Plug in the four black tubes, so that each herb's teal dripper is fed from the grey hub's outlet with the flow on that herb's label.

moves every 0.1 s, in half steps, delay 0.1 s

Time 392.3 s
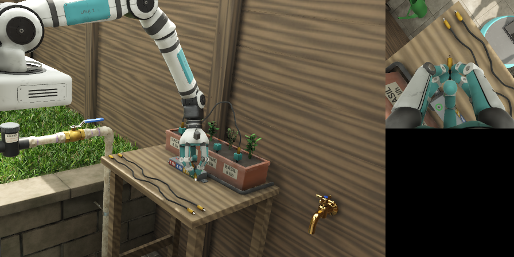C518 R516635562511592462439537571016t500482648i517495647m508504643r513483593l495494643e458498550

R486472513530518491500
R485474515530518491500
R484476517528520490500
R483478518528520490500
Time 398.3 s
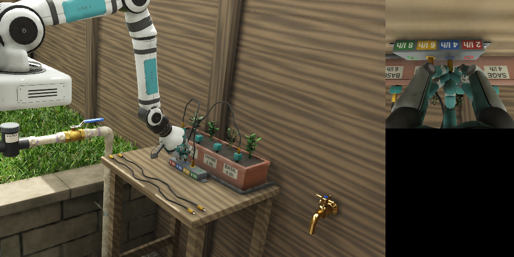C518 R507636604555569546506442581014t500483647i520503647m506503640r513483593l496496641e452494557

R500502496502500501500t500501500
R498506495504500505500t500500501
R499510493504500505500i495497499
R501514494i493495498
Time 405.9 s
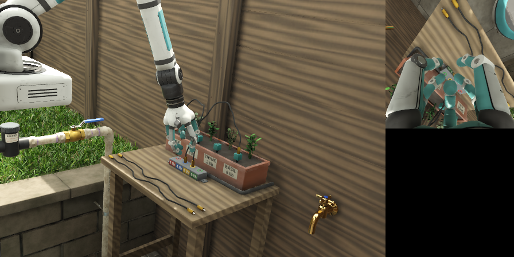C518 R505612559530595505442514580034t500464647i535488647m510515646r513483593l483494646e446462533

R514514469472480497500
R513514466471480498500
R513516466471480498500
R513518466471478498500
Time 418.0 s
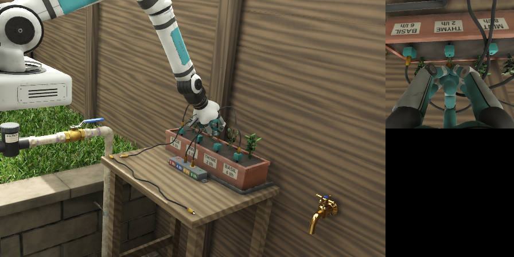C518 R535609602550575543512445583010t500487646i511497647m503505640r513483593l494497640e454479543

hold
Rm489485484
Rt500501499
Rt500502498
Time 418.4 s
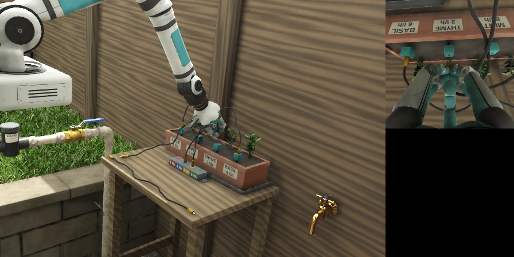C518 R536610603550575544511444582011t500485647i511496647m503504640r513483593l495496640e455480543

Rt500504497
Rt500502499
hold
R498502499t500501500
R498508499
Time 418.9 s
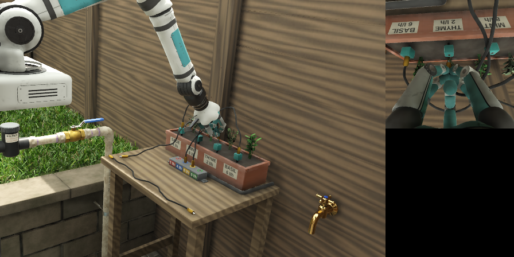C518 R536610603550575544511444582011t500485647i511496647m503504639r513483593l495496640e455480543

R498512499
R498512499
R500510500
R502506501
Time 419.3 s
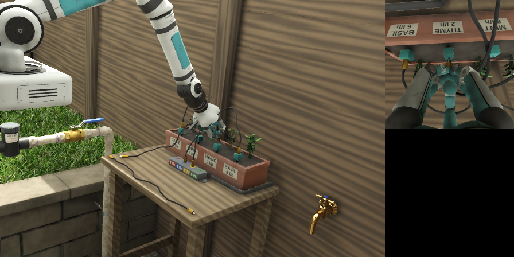C518 R536612604550575543511444582011t500485647i511496647m503504639r513483593l495496640e455482544

R504504502
R504502502
R502502501
R501504498t500505496
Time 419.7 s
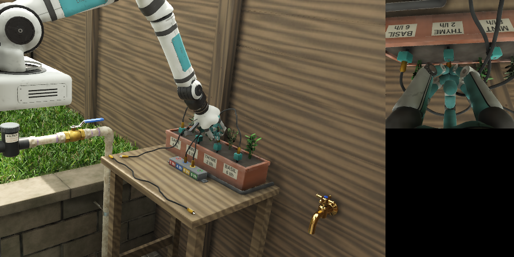C518 R537614604550575544511444582011t500485647i511496647m503504639r513483593l495496640e456483544

R501508498t500509492m489485484
R501510498t500510492l517508484
Rt500504498
Rt500502500l517508484
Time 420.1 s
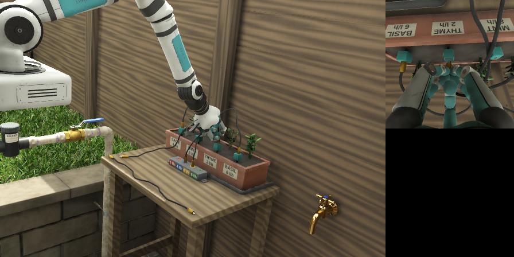C518 R537614604551574544511444582010t500487644i510497646m502504639r513483593l495497639e456484545

Rt500503499m490484484l517509484
R499508497
R498508499499500502500
R500508500495500504500
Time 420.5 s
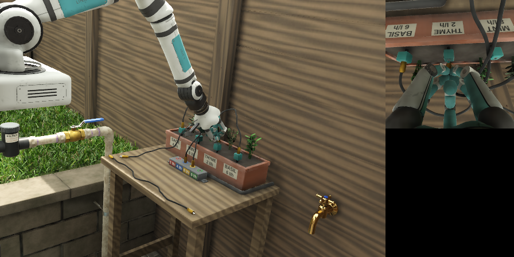C518 R537614604551574544511444582010t500487645i510497646m502505639r513483593l494497639e456484545

R503508504491500509500
R502508505490500510500
R502510501491500509500
R504514497
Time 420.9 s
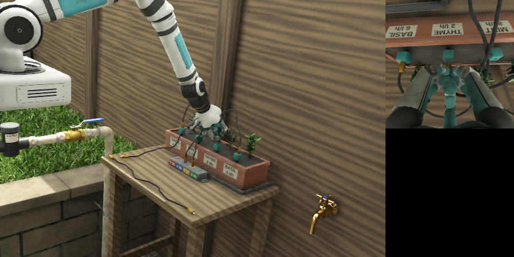C518 R537614605547579540513449585010t500487645i510498646m502505638r513483593l494497638e456484545

R500518496t500501501m490484484
R497522496t500500501
R499526497
R498532499t500502499m491484484
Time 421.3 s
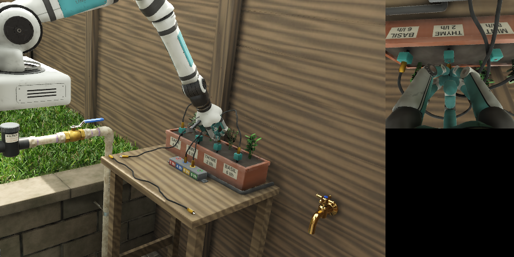C518 R537615605546580539514451586011t500487646i509498646m501505638r513483593l493498638e456485546

R496536498t500506494m491484484
R496538498
R497542496t500501500m492484484
R497544496t500502499m493483484
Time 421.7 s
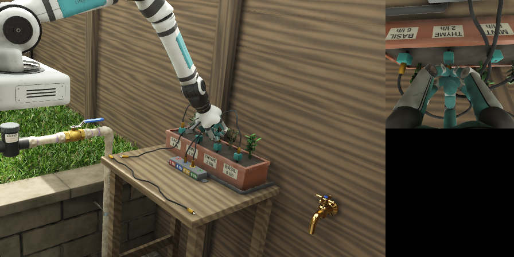C518 R537615605547579539514450586010t500489643i509499646m501507636r513483593l493499637e456486546

R504502502499500502500
Rt500502498
hold
hold
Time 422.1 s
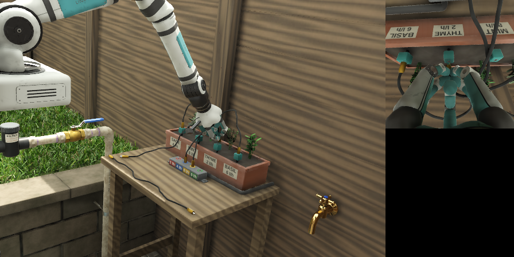C518 R537616605546580539514450586011t500488644i510498646m503507636r513483593l494498637e456485546

R496492495500500500500
hold
Rm491483484
hold
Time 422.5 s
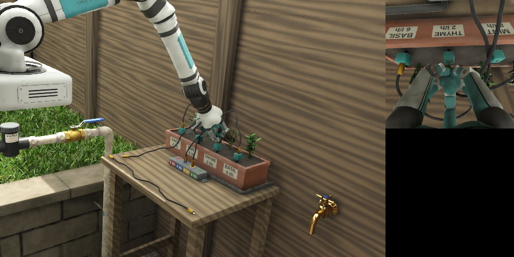C518 R538616605546580539514451586011t500488644i510498646m503507636r513483593l495498637e456485546

hold
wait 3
Rt500503498
R497498496
R497490496497500501500
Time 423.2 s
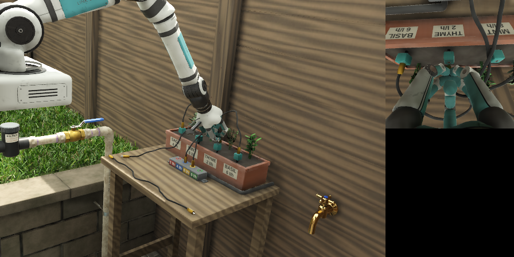C518 R538616605546580539514451586011t500488644i510497646m503506636r513483593l495498637e456485546

R494480494t500503499
R482474486
R475476480t500503499
R483484484t500502499
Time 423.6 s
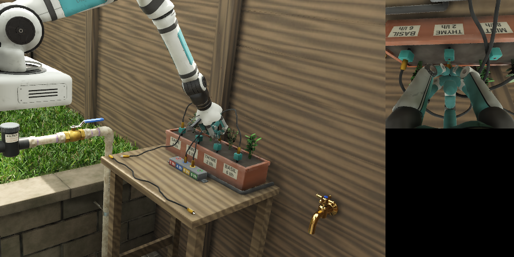C518 R537613605546581538514452586011t500487644i510497646m503506637r513483593l495498637e455482545

R492494494
Rt500501500
hold
Rt500501500
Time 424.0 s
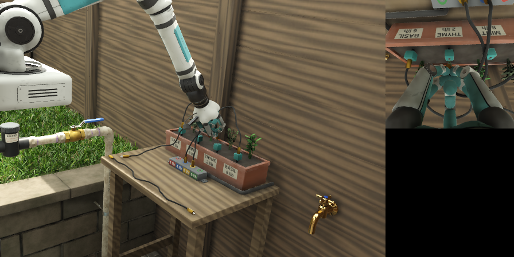C518 R534611602546581538514452586011t500487645i510497647m503506637r513483593l495498638e454479544

Rt500500501
hold
R496500498t500503498
Rt500508493
hold
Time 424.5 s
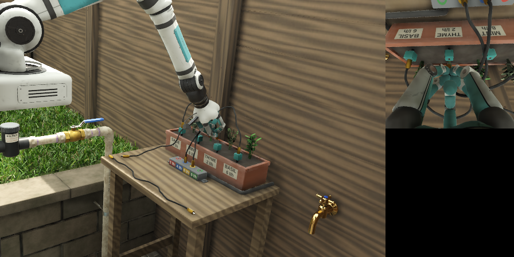C518 R534611602546581538514452586012t500486646i511497647m504506637r513483593l495497638e454479544

Rt500508493
Rt500506496
Rt500505497
Rt500504498
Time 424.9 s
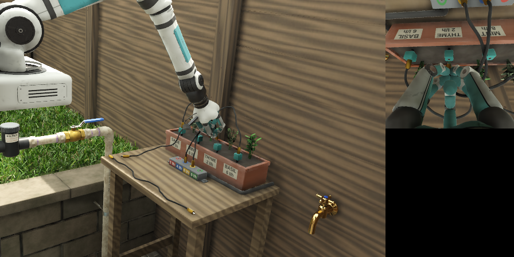C518 R534611602546581538514452586011t500487644i511497647m504506637r513483593l495498637e454479544

R501500498
R504506502
R504510505t500504498
R504512505
R504510505
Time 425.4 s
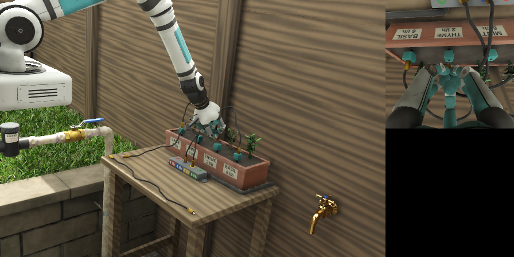C518 R535612603546581537514452586011t500487644i511497647m504506637r513483593l495498637e454481545

R504508505
R504504502t500503498
R502502501
R503502499t500503499
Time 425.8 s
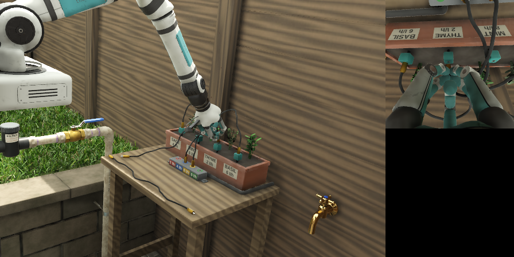C518 R536614604546581537514452586011t500487645i510497647m504506637r513483593l495498637e455483545

R502504501
R501508498t500502499
R499510497t500502500
R499512497l516508485
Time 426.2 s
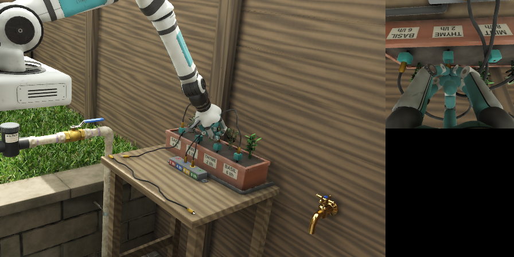C518 R536615605546580538514452586011t500487645i510497646m504506637r513483593l495498637e456484546

Rt500501501
Rt500505497
Rt500508493l516508485
Rt500506493l516508484
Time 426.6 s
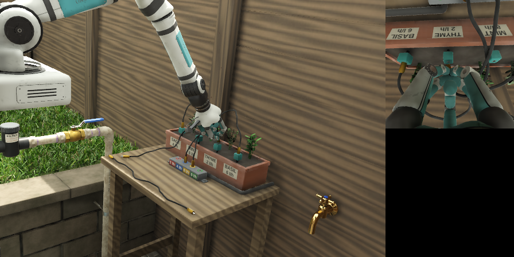C518 R536615605546580538514452586011t500487646i510498646m504506636r513483593l495498637e456484546

Rt500506494i492500496
hold
R504508497501502503500
R506508497501506503500
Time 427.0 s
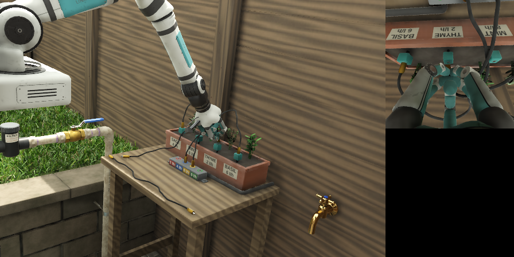C518 R536615605546580538514452586011t500488643i510498646m503506636r513483593l494498636e456484546

R508508498503508504500
R508510498504506502500t500504498
R506514497504504502500
R504518497
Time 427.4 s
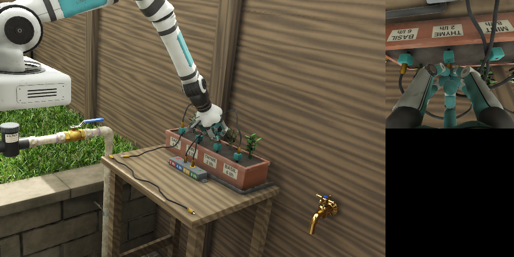C518 R538615605546580537518450585011t500488643i510498646m503506636r513483593l494498637e456485546

R502522496501500503500t500504498
R500526496500498504500
R499530497500498504500
R499534497
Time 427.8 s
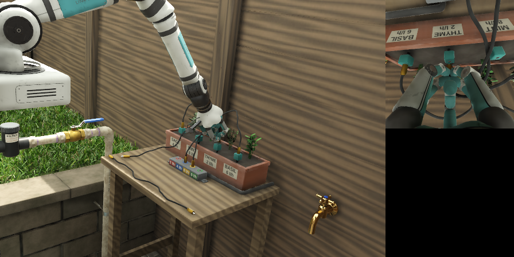C518 R538615604546580538519449584011t500488643i510499646m502507635r513483593l494498636e457485545

R499538497500498504500
R504502502500500500500
R504500502499500502500t500502499
Rt500505496
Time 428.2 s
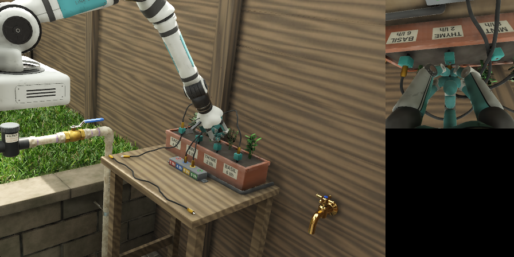C518 R537616604545580540518448584010t500488643i510499646m502507635r513483593l493498635e457485545

Rt500508494
Rt500504498
Rt500503500
Rt500502501
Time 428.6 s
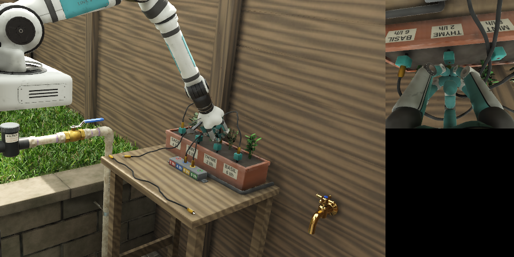C518 R538616605544581539519449584011t500488643i510498646m503506636r513483593l494497636e457486545

Rt500501501
Rt500500501
hold
Rt500504497
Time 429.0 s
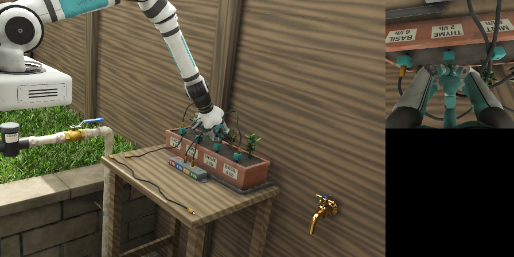C518 R538616605544581539519449584011t500486646i510497646m503505636r513483593l494497637e457486545

R499492497t500509493
R497484496t500509492
R489480494t500508494
R478482491t500506496
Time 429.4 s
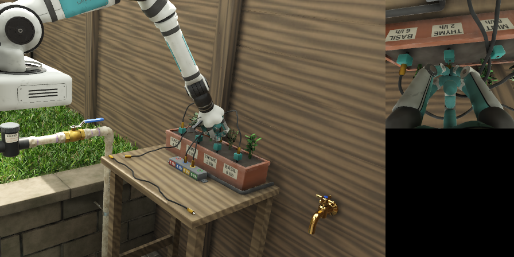C518 R538614605544581539519449584011t500487644i510497646m503505636r513483593l494497636e457485545

R480488491t500505497
hold
hold
Rt500505498
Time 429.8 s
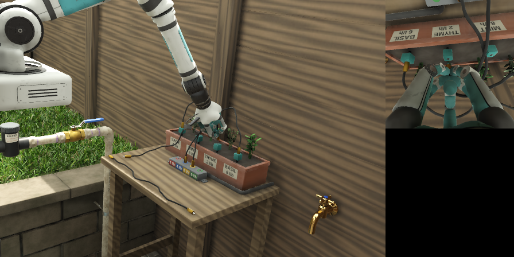C518 R535612604544581539519449584011t500487644i510497646m503505636r513483593l494497637e455481544

hold
hold
Rt500504498
hold
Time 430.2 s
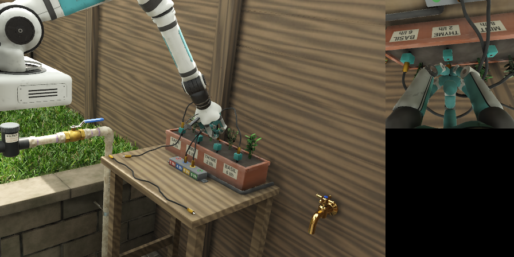C518 R535612604544581539519449584011t500487645i510497646m503505636r513483593l494497637e455481544

R496500498t500507495
R494500499t500505495
Rt500506495
Rt500505497
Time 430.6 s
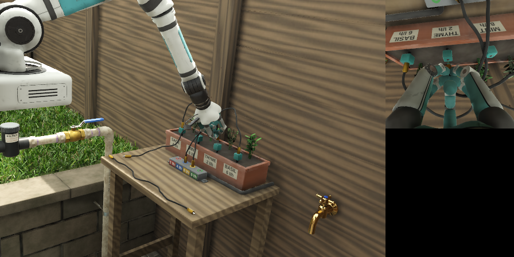C518 R535612604544581539519449584011t500487644i510497646m503505636r513483593l494497637e455481544

Rt500504498
Rt500504499
Rt500503499
Rt500503499
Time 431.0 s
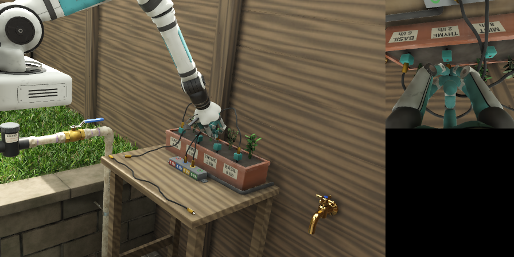C518 R535612604544581539519449584011t500487644i510497646m503505636r513483593l494497637e455481544

Rt500503499
Rt500502500
hold
Rt500505497
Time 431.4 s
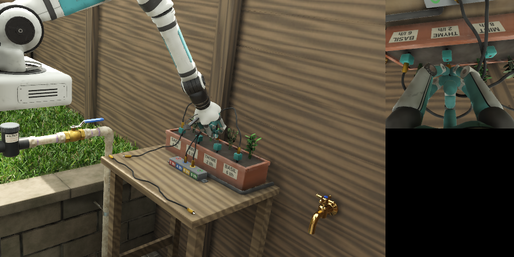C518 R535612604544581539519449584011t500487645i510497646m503505636r513483593l494497637e455481544

Rt500509493
Rt500510491
Rt500510492
Rt500506496
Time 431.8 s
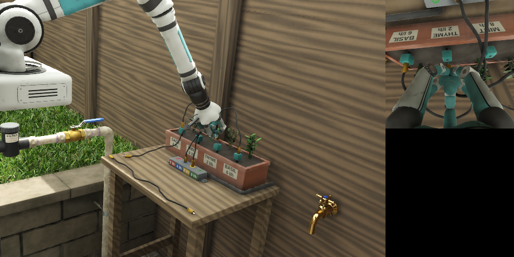C518 R535612604544581539519449584011t500487644i510497646m503505636r513483593l494497637e455481544

Rt500507497i496500498m492485488l515508488
Rt500505498i504499500m491487488l516506487
Ri505498500m490486484l516507484
Rt500504497i505498499m490486484l517507484
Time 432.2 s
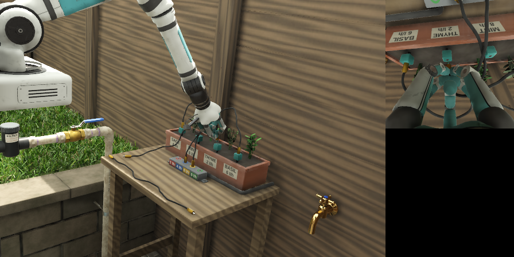C518 R535612604544581539519449584011t500487644i512497647m503505636r513483593l495497637e455481544

hold
Rt500505497i499500500m490486484l516507484
Ri497501501
hold
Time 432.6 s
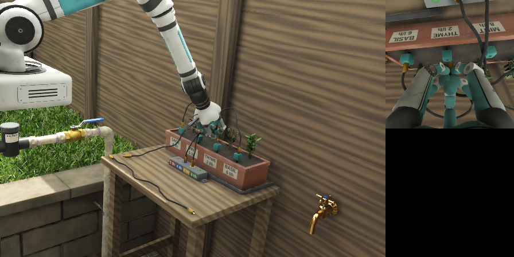C518 R535612604544581539519449584011t500486644i516495646m504504636r513483593l495496636e455481544

Ri495502500
Ri493502499
Rt500505498i492502498
Ri491502496
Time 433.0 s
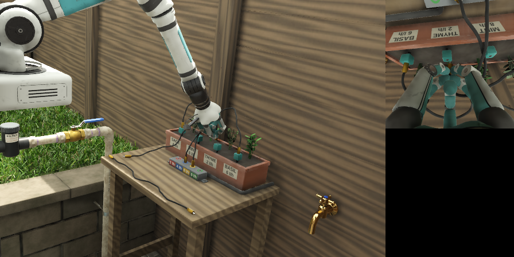C518 R535612604544581539519449584011t500486645i513497648m504505636r513483593l495496636e455481544

Rt500504498i491501495
Rt500504498i493500494
Ri495498496m489486484
Rt500503499i497497496
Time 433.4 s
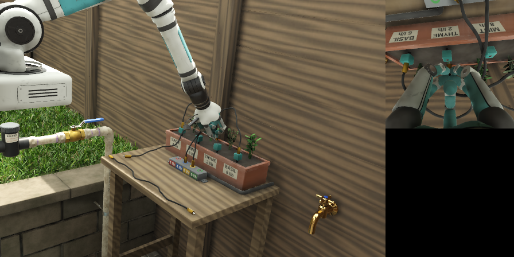C518 R535612604544581539519449584012t500486645i512497648m505505636r513483593l495496636e455481544

Ri495498496
hold
Rt500502500i494500498
Ri494502499
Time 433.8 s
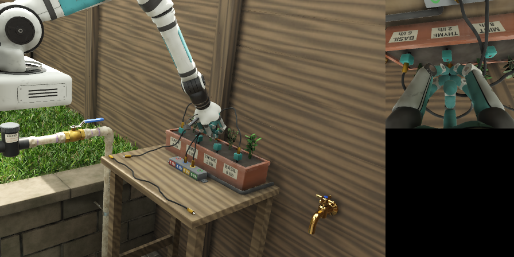C518 R535612604544581539519449584012t500486645i513495645m505505636r513483593l495496636e455481544

Rt500503499i494503500
Rt500497500i494505500
Rt500496498
Rt500493498i496504498
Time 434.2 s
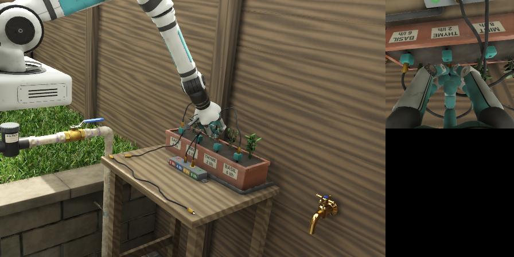C518 R535612604544581539519449584012t500486646i512496647m505505636r513483593l495496636e455481544

Rt500495497i495502495
Rt500499500i500498498l516509484
Rt500503502i502495498
Ri500493498
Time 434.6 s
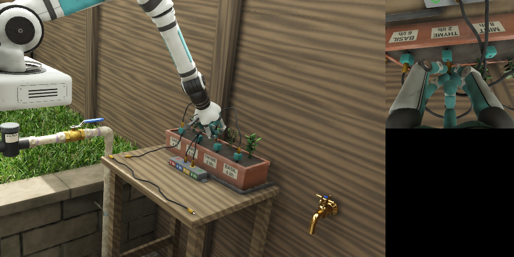C518 R535612604544581539519449584017t500479644i514498648m506503635r513483593l496494635e455481544

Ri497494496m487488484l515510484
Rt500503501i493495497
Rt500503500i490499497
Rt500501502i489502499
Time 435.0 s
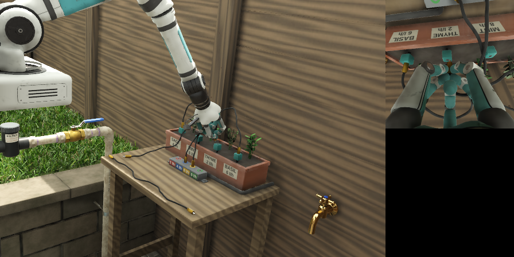C518 R535612604544581539519449584015t500482646i515492646m506503635r513483593l496494635e455481544

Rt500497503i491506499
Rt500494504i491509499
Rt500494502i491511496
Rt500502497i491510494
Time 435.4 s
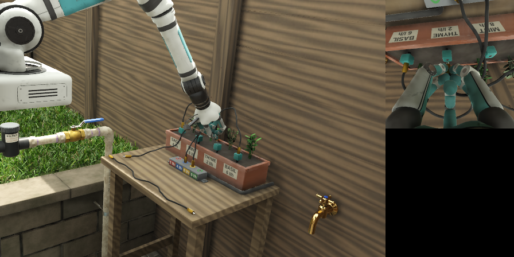C518 R535612604544581539519449584015t500481649i513494648m506503635r513483593l496494635e455481544

Rt500505496i495503495
Ri500497498
Rt500504498i499495498
Rt500505497i497495497
